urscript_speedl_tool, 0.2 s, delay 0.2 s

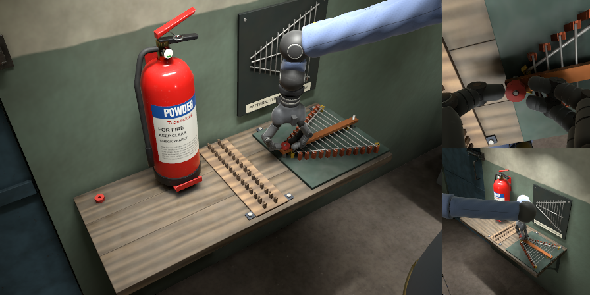R 197 871 1063, 0 100 0, 97 0 25, 30, tips 0 -27 158, 15 26 160, -15 26 160. Base. Camera 925, -1 63 77, 100 2 0

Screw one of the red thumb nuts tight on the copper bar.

speedl(in_tool([0.000, 0.000, 0.000, 0.00, 0.00, -1.22]), a=5)
rq_move(214)
set_thumb([0.000, -0.018, 0.002])
set_index([0.000, 0.005, 0.000])
set_middle([0.000, 0.000, 0.000])
set_base([0.000, 0.000, 0.00])
